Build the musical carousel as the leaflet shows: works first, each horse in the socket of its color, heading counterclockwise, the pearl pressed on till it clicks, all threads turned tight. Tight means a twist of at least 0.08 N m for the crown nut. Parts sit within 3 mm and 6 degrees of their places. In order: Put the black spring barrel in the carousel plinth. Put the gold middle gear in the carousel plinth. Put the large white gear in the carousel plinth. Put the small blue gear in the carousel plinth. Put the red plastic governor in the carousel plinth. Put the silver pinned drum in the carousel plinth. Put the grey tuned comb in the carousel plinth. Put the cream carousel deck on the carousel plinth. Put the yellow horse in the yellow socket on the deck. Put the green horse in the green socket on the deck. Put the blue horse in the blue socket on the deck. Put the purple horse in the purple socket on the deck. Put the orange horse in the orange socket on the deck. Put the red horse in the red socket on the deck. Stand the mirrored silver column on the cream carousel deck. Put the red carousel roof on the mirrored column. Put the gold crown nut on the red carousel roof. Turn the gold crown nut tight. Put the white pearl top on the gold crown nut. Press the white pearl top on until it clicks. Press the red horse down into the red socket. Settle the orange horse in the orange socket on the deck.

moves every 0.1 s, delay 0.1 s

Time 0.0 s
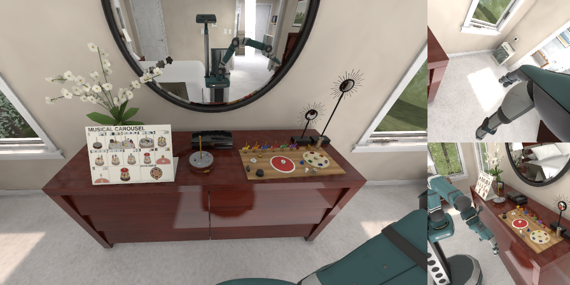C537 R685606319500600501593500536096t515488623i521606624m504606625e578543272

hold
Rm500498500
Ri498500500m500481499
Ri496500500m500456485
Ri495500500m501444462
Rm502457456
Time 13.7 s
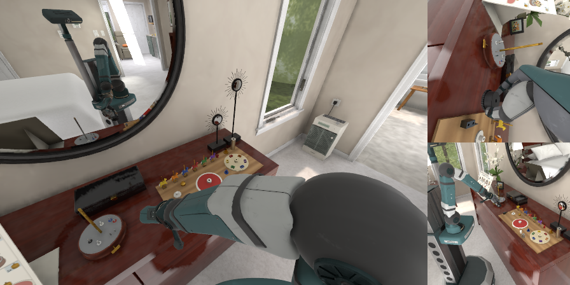C537 R445642326497583555400500495020t515522624i515570626m506544567e528535266

R441499463499487501500
R439499467500488501500
R436499476500491501500m500501498
R434500485500493501500
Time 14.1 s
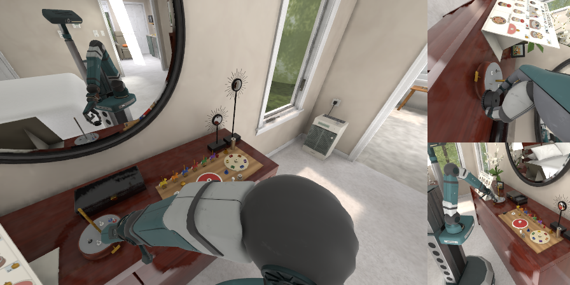C537 R423641313488584554402501478020t515522624i515570626m506544564e516538268

R436502492500495501500
R443505496500496501500
R460510497
R478513498500499501500
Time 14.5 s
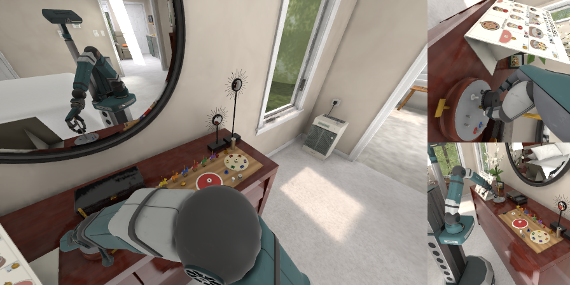C537 R392642309483584552405501468020t515522624i515570626m506545562e498547271

R491509498
hold
R500500499
hold
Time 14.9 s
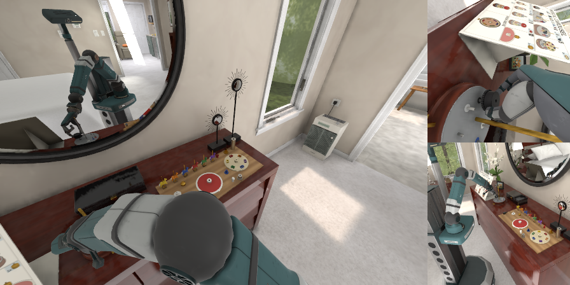C537 R387646308482584552406500467020t515522624i515570626m506545562e493551272

R500500500
R500500502
R501501503
R501503502
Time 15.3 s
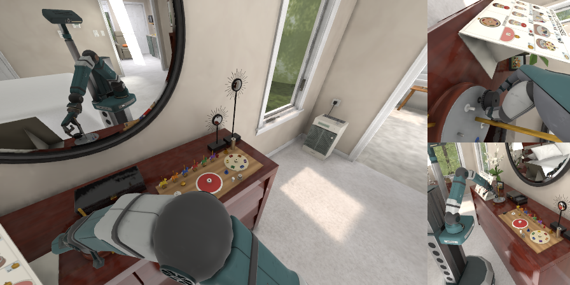C537 R387646309482584552405500467020t515522624i515570626m506545562e493551272

R501504501
R501504500
R500505500
R500505500
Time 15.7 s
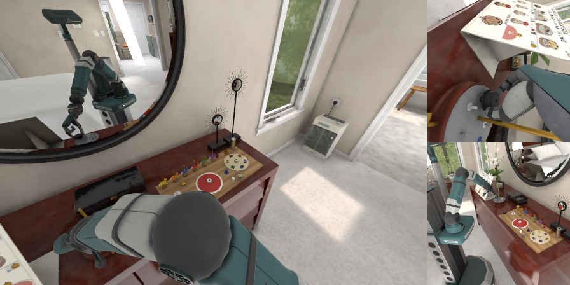C537 R387647309482584552405500467020t515522624i515570626m506545562e492551273

R500504500
R501504500
R501504500
R500505500
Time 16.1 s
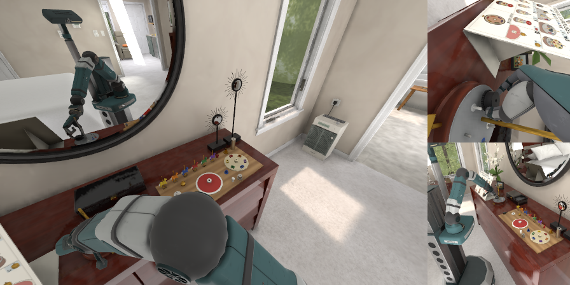C537 R387650309482584552405500467020t515522624i515570626m506545562e491552273

R500504500t499510498
R500502500
hold
hold
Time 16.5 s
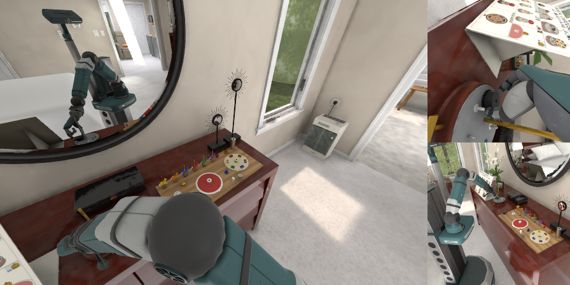C537 R387651309482584552405500467020t515523624i515570626m506545562e490553273

Rt500505499i501495499
Rt501500500i500499500
Rt500498500i500502500
Rt500496500i500504500
Rt500496500i500504500
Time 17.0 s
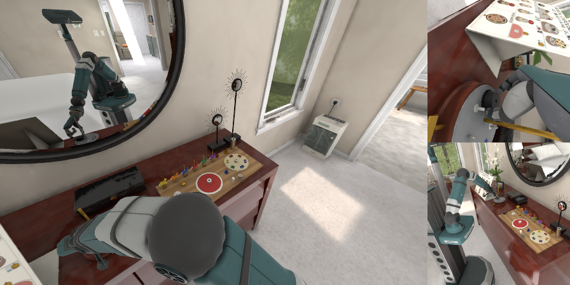C537 R387651309482584552405500467023t515521624i515572626m506545562e490553273

hold
Rt500499500i500502500m500499505
Rm500498507
Rm500499508
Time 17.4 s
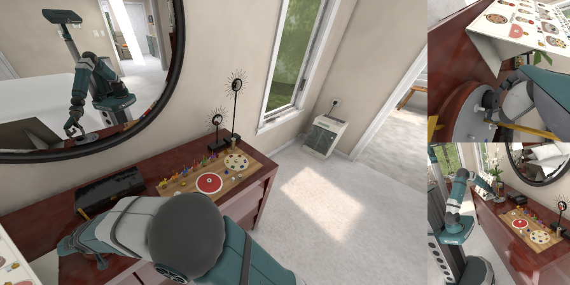C537 R387651309482584552405500467027t515518624i515575626m506544565e490553273

Rm500500506
Rm500500505
hold
hold
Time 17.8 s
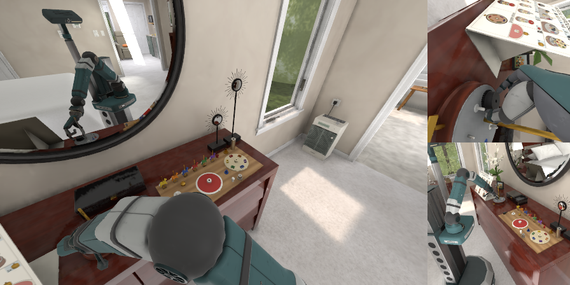C537 R387651309482584552405500467027t515518624i515576626m506543573e490553273

R500492500
R504483500499501500500
R520481501497505501500
R538484505494509503500
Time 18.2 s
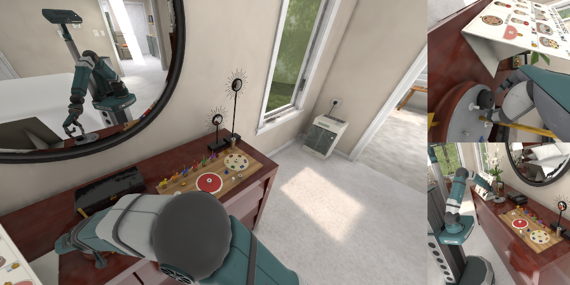C537 R387648309482584552405500468027t515518624i515576626m506543574e493551273

R550491513491514504500
R555498523489519505500
R553501535488522506500
R549501544488524507500
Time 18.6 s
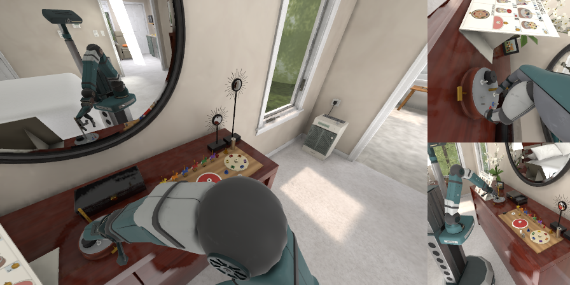C537 R410644315487590543401489493027t515518624i515576626m506543574e506543272

R547501549488526508500
R546501551489526508500
R546502552490526509500
R547502552490527509500
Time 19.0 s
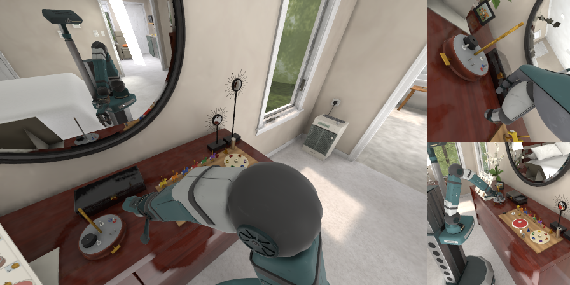C537 R430644334490595531408479533027t515518624i515576626m506543574e516540275

R548501553490527510500
R548502553491527511500
R548502552492527511500
R549502551492526512500
